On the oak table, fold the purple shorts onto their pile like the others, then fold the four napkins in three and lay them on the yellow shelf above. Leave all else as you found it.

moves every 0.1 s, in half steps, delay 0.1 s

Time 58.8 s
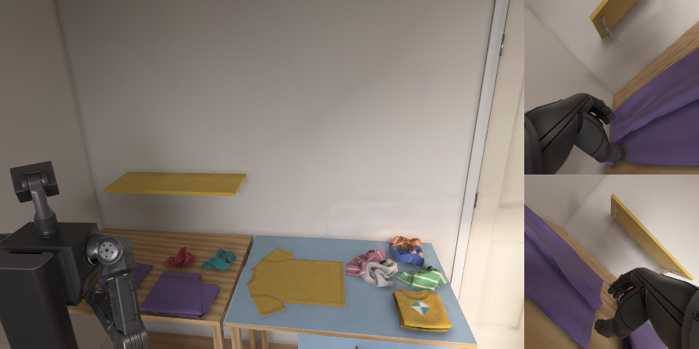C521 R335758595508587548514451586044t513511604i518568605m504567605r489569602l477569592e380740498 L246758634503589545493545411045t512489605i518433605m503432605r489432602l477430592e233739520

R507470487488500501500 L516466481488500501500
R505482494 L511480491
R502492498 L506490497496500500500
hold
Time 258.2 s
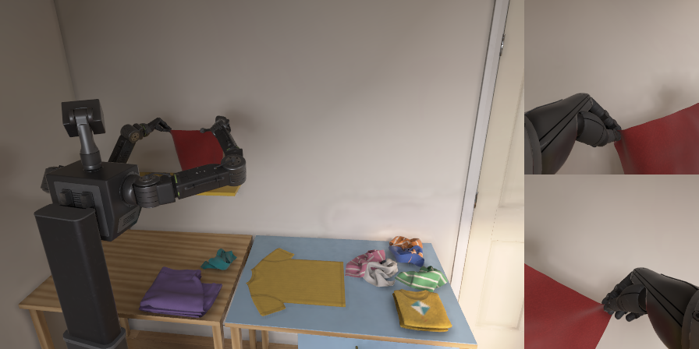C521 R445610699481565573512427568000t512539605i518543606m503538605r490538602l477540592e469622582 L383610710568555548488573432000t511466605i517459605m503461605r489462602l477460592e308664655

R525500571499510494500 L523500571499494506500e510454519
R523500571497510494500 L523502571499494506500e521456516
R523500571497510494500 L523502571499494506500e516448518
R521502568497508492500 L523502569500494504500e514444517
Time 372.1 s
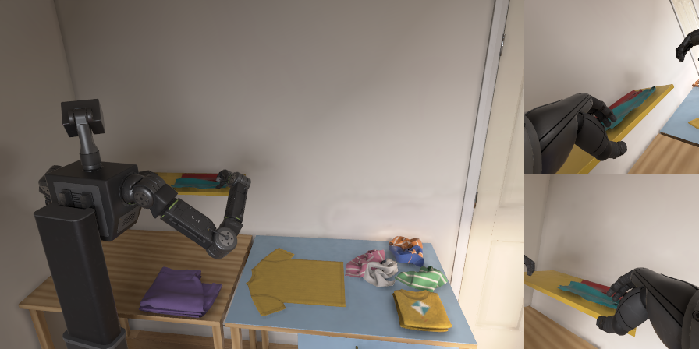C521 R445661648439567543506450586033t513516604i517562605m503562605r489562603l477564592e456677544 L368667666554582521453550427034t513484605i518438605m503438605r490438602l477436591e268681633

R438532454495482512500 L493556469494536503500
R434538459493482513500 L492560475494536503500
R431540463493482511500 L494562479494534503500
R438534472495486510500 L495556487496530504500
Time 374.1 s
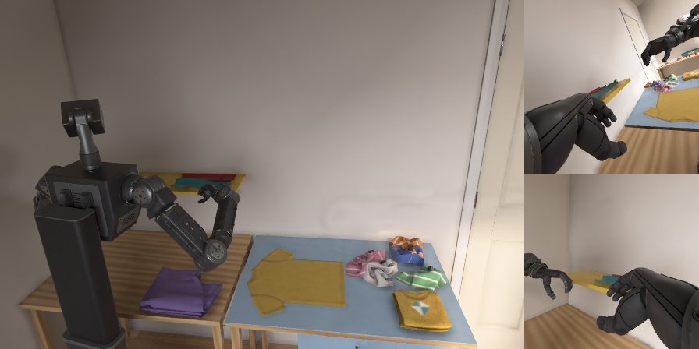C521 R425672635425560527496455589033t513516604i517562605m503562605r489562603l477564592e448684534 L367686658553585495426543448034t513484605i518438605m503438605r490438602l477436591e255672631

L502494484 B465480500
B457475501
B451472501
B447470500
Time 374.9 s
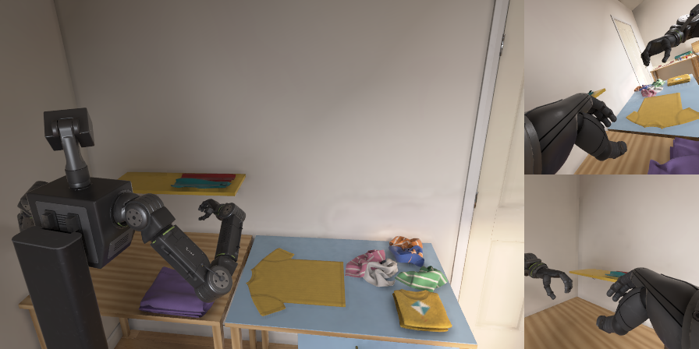C521 R433672591425560527496455589033t513516604i517562605m503562605r489562603l477564592e455684491 L375686614553585495426543448034t513484605i518438605m503438605r490438602l477436591e262672587

B455474500
B462478500
B471483500
B481489500
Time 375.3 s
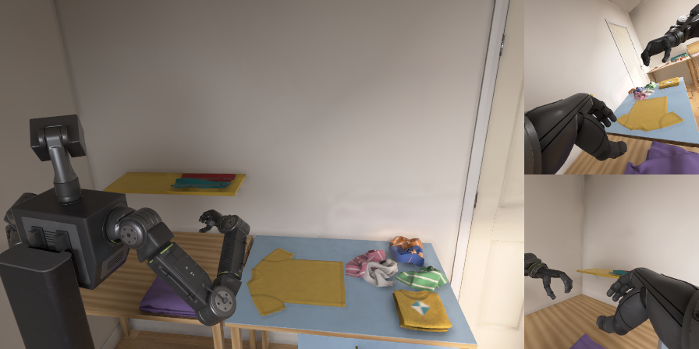C521 R437672568425560527496455589033t513516604i517562605m503562605r489562603l477564592e459684469 L379686590553585496426543448034t513484605i518438605m503438605r490438602l477436591e266672565

B491495500
B498497500
B502495500
B503490500
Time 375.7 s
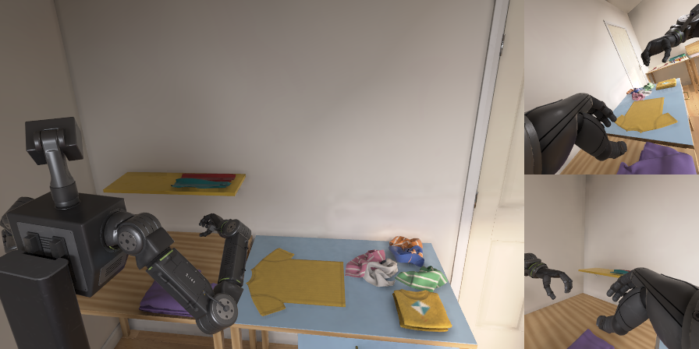C521 R438672562425560527496455589033t513516604i517562605m503562605r489562603l477564592e461684463 L380686585553585495426543448034t513484605i518438605m503438605r490438602l477436591e267672559

B504485500
B506480500
B507476500
B508472500
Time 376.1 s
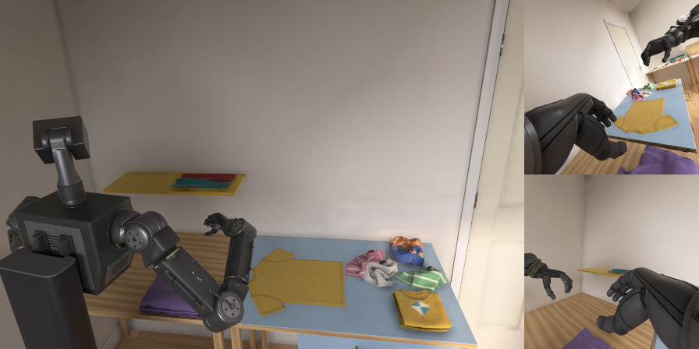C521 R444672563425560527495455589033t513516604i517562605m503562605r489562603l477564592e467684463 L386686585553585495426543448034t513484605i518438605m503438605r490438602l477436591e274672558

B509467500
B510463500
B511460500
B513456500
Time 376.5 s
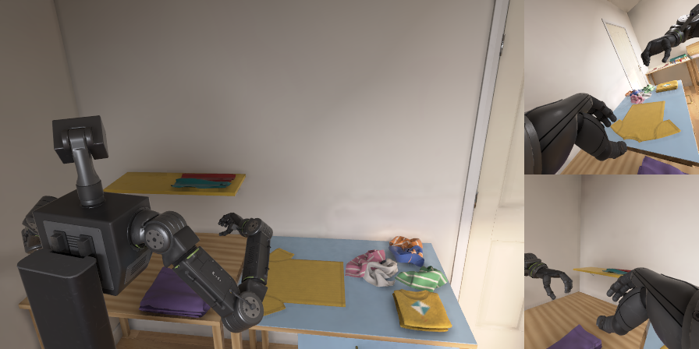C521 R458672562425560527495455589033t513516604i517562605m503562605r489562603l477564592e481684462 L400686584553585495426543448034t513484605i518438605m503438605r490438602l477436591e288672557

B514452500
B514448499
B515446499
B516443500
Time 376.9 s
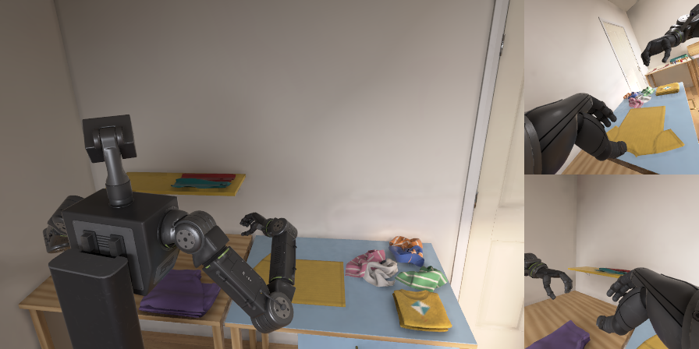C521 R480672560425560527496455589033t513516604i517562605m503562605r489562603l477564592e503684460 L422686583553585495426543448034t513484605i518438605m503438605r490438602l477436591e309672556

B517440500
B517438500
B518437500
B518435499
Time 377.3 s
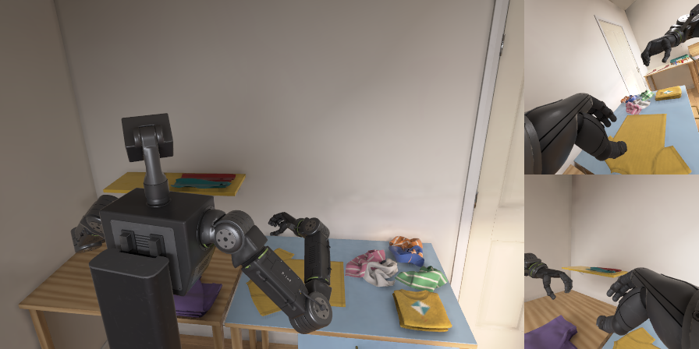C521 R506672558425560527496455589033t513516604i517562605m503562605r489562603l477564592e529684458 L448686581553585495426543448034t513484605i518438605m503438605r490438602l477436591e336672554

B519433499
B519432500
B519432500
B519432500
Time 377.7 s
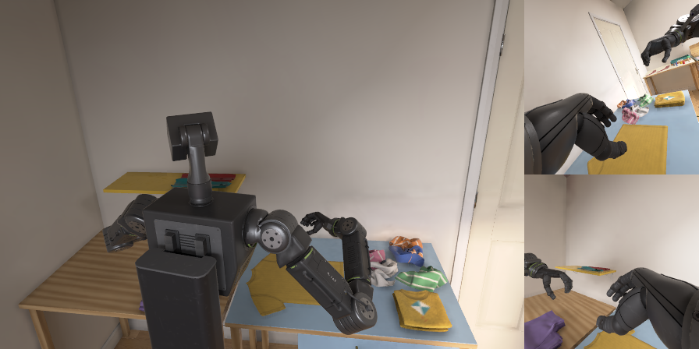C521 R537672556425560527496455589033t513516604i517562605m503562605r489562603l477564592e559684456 L479686579553585495426543448034t513484605i518438605m503438605r490438602l477436591e366672552

B519431499
B519431499
B519432500
B519434500
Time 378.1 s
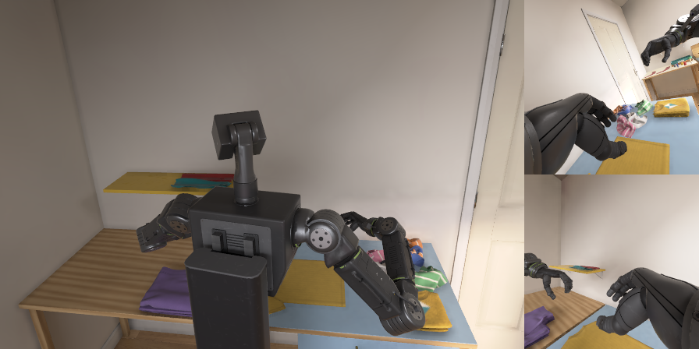C521 R568672553425560527496455589033t513516604i517562605m503562605r489562603l477564592e590684453 L510686576553585495426543448034t513484605i518438605m503438605r490438602l477436591e397672550

B518435500
B518436500
B517438500
B517440499
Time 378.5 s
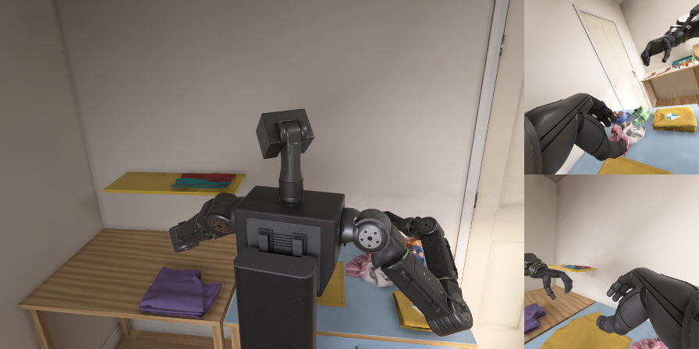C521 R594672552425560527496455589033t513516604i517562605m503562605r489562603l477564592e620684451 L536686574552585495426543448034t513484605i518438605m503438605r490438602l477436591e427672548

B516443499
B515446500
B514448500
B514451500
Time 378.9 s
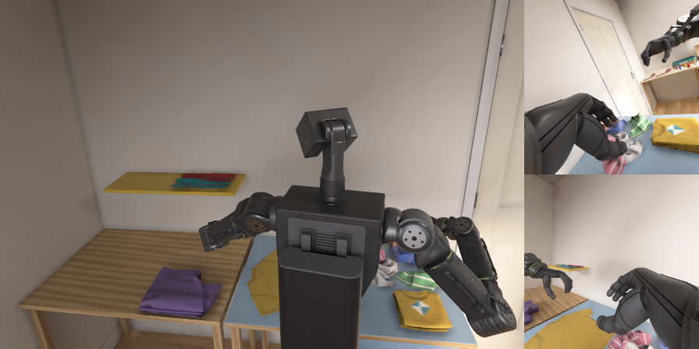C521 R621672549425560527496455589033t513516604i517562605m503562605r489562603l477564592e645684449 L563686572552585495426543448034t513484605i518438605m503438605r490438602l477436591e453672546

B513455500
B512459499
B510463499
B509467500
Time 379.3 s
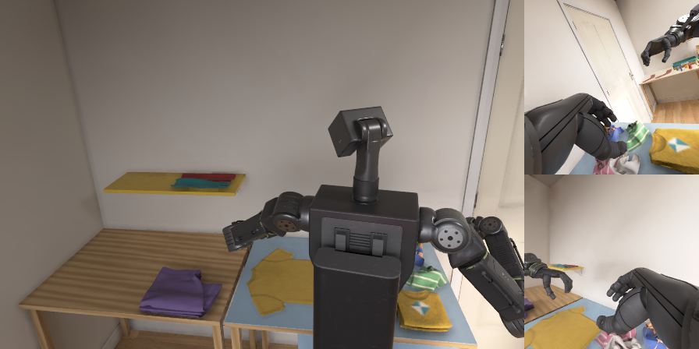C521 R642672548425560527496455589033t513516604i517562605m503562605r489562603l477564592e666684448 L584686571552585495426543448034t513484605i518438605m503438605r490438602l477436591e474672545

B508471500
B507476500
B506480500
B504484500
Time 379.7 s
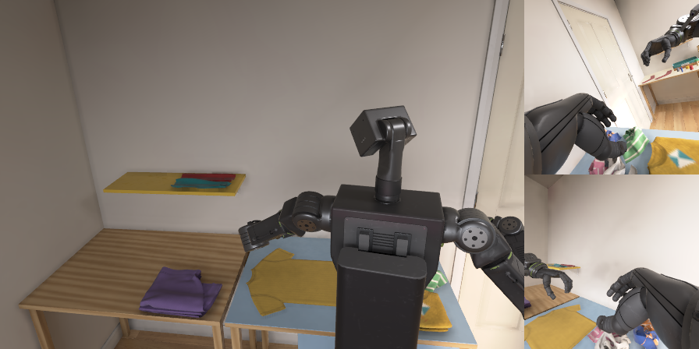C521 R658672546425560527496455589033t513516604i517562605m503562605r489562603l477564592e679684447 L600686569552585495426543448034t513484605i518438605m503438605r490438602l477436591e487672544

B503489500
B502494500
hold
hold
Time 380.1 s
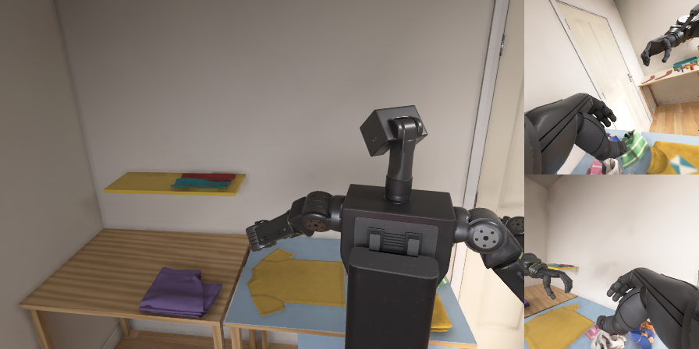C521 R663672546425560527496455589033t513516604i517562605m503562605r489562603l477564592e685684446 L605686569552585495426543448034t513484605i518438605m503438605r490438602l477436591e492672543

hold
hold
hold
hold
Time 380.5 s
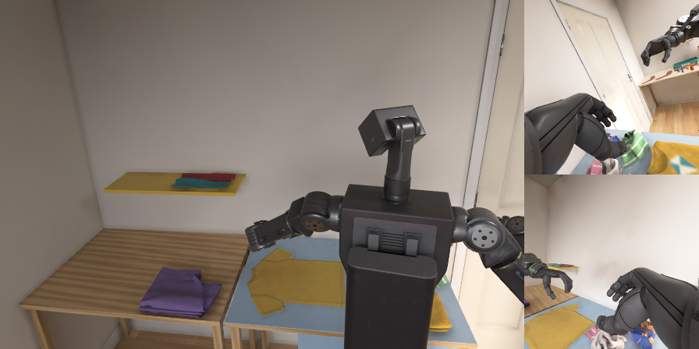C521 R663672546425560527496455589033t513516604i517562605m503562605r489562603l477564592e685684446 L605686569553585495426543448034t513484605i518438605m503438605r490438602l477436591e492672543

R500504498 L500504498
R498512498e500514502 L498512498e500514500
R496524498e502526502 L496524498e500526500
R498538498e502540502 L498538498e500540502
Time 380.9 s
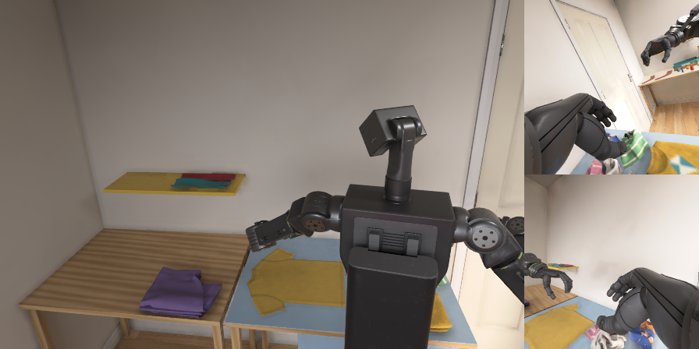C521 R663673546425560527496455589033t513516604i517562605m503562605r489562603l477564592e685685446 L605687569553585495426543448034t513484605i518438605m503438605r490438602l477436591e492673543

R498548498e500548500 L498548498e500548500
R500560498e496554500 L500560498e500554498
R498560498e496554500 L498560498e500554498
R498556498e498554500 L498556498e500552498
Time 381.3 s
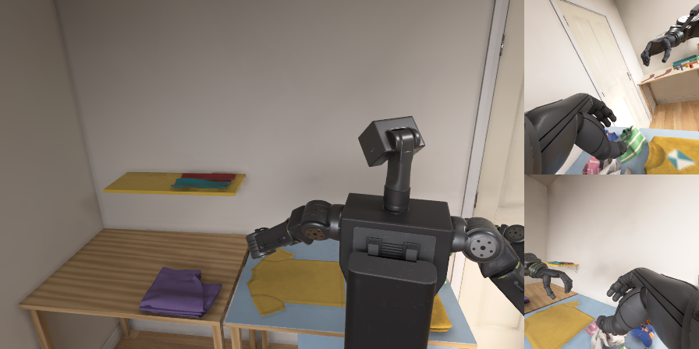C521 R663681546425560527496455589033t513516604i517562605m503562605r489562603l477564592e684693446 L605695569553585495426543448034t513484605i518438605m503438605r490438602l477436591e492681543

R498550498e500552502 L498550498e500552500
R498550498e500552502 L498550498e502552500
R498550498e500552502 L500550498e502552500
R498548498e502550500 L500548498e502550502
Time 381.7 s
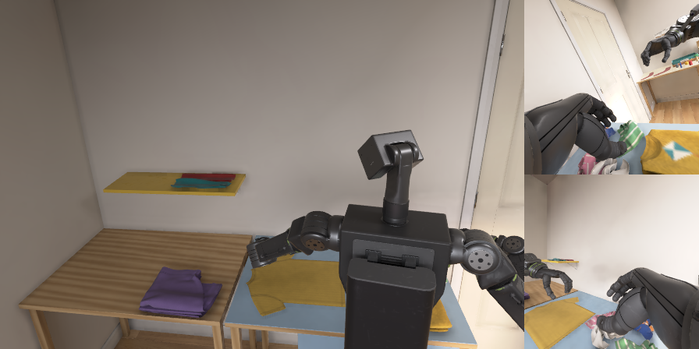C521 R663691546425560527496455589033t513516604i517562605m503562605r489562603l477564592e684702446 L605705569553585495426543448034t513484605i518438605m503438605r490438602l477436591e492690543

R500550498e502550500 L498550498e500550502
R500550498e502550500 L498550498e500552500
R498552498e500552502 L498552498e500552500
R498550498e500552502 L498550498e502552500
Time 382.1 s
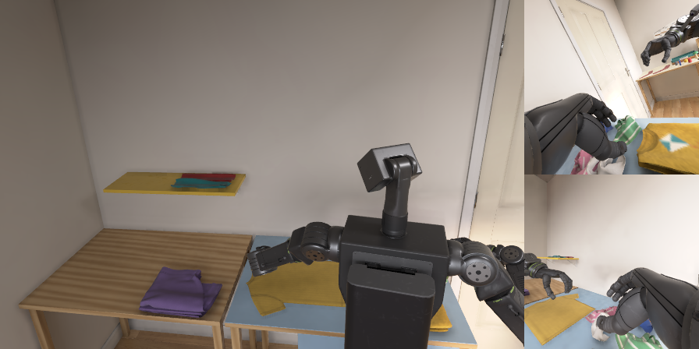C521 R663700546425560527496455589033t513516604i517562605m503562605r489562603l477564592e684711446 L605714569553585495426543448034t513484605i518438605m503438605r490438602l477436591e492699543

R498548498e500552502 L498550498e500552502
R498550498e502552502 L498550500e502552502
R498552498e500552502 L500552500e502554500
R498550498e500550502 L500550498e502552500
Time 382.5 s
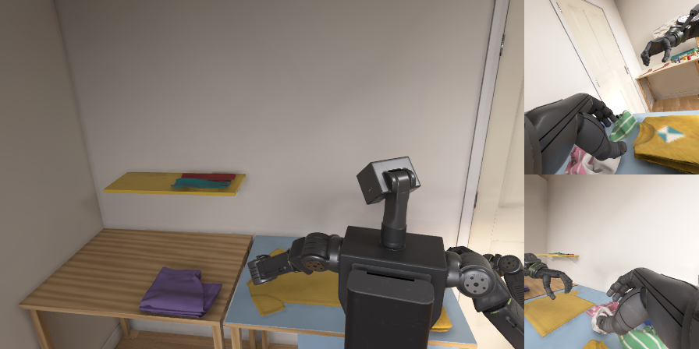C521 R663709546425560527496455589033t513516604i517562605m503562605r489562603l477564592e684720446 L605723569553585495426543448034t513484605i518438605m503438605r490438602l477436591e492708543

R500546498e502548502 L498546498e500548500
R500544498e502548502 L498544498e500548502
R498540498e506546503 L498538498e500546504
R498530498e506540503 L500530498e501540506
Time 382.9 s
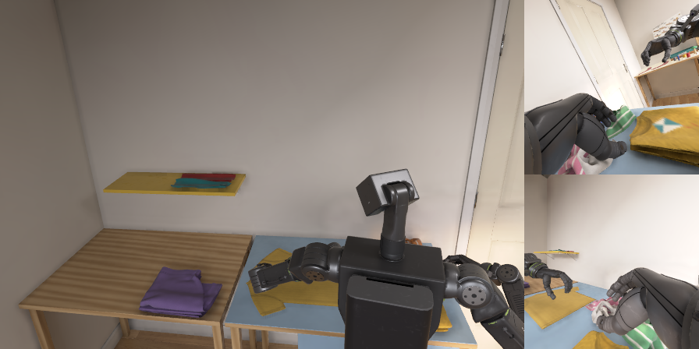C521 R663718546425560527496455589033t513516604i517562605m503562605r489562603l477564592e684729446 L605732569553585495426543448034t513484605i518438605m503438605r490438602l477436591e492717543

R498516498 Le502524504
L498506498
L498502498
hold
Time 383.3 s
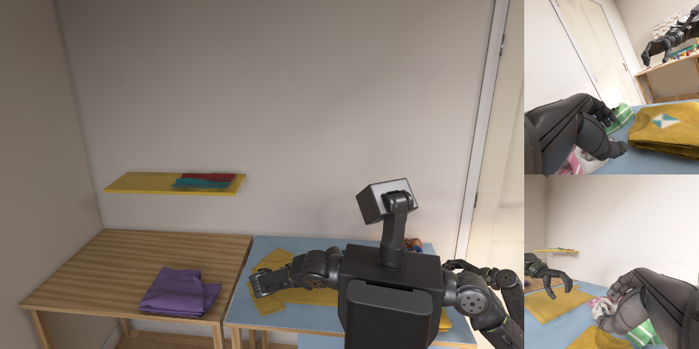C521 R663722546425560527496455589033t513516604i517562605m503562605r489562603l477564592e685734446 L605736569553585495426543448034t513484605i518438605m503438605r490438602l477436591e492722544

hold
hold
L509502509504504504500t500496500i500503500m500503500r500503500l500503500
L522504522507506511500t500494499m500501500
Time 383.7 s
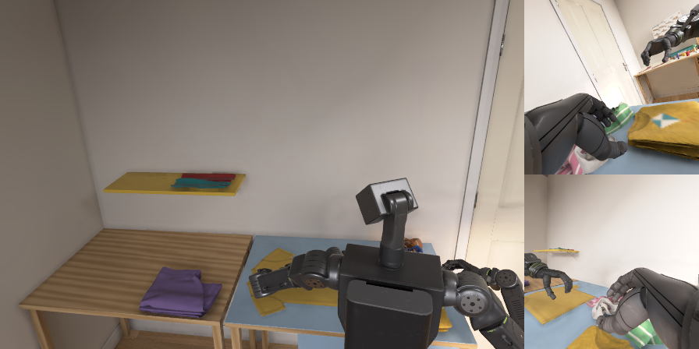C521 R663722546425560527496455589033t513516604i517562605m503562605r489562603l477564592e685734446 L605736569552585495426543449034t513484605i518438605m503438605r490438602l477436591e492722543

L538510540510512517500t500497500m500501500r500502500
R500500500 L549516551514516523500t500497500i500502500m500501500r500501500
L555524558516518526500t500492499i500504499m500503500
L557528558517518528500t500501500i500501500m500501500
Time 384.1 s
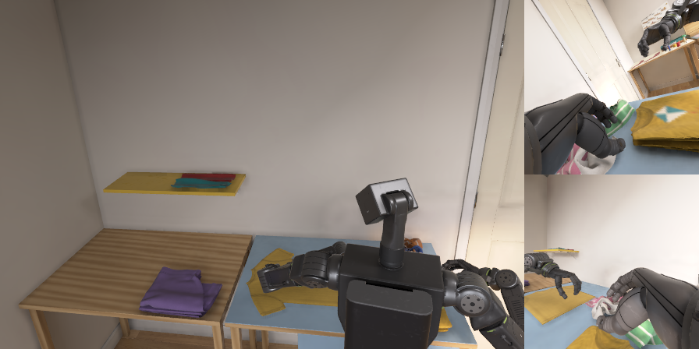C521 R663722546425560527496455589033t513516604i517562605m503562605r489562603l477564592e685734446 L612739577542591497418537457026t513479604i518441605m503440605r490440602l477439591e500722550

L557534556517518528500i500499500
L555538554517518528500
L555542554517518528500
L553546551517518528500
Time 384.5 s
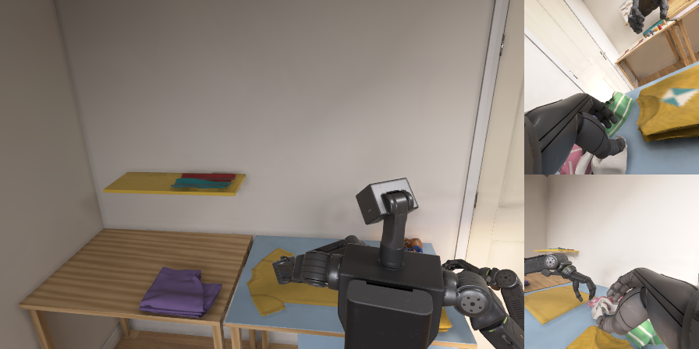C521 R663722546425560527496455589033t513516604i517562605m503562605r489562603l477564592e685734446 L621745587526596502408526470026t513480604i518441605m503441605r490441602l477439591e515720560

L551548551517518528500
L551552549518516526500
L550560547518516526500
L548566545518516524500
